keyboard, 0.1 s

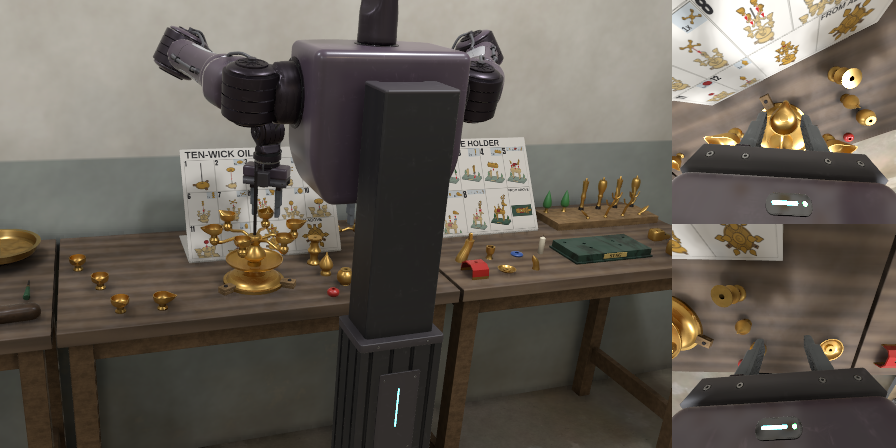R 104 615 1692, 0 100 0, 90 1 43, 56. L -143 603 1676, 0 100 0, 98 0 -19, 48. Base. Camera 1536, 2 35 94, 100 -6 0

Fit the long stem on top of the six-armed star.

R> a5 w1 i1 q1 L> r6 z6
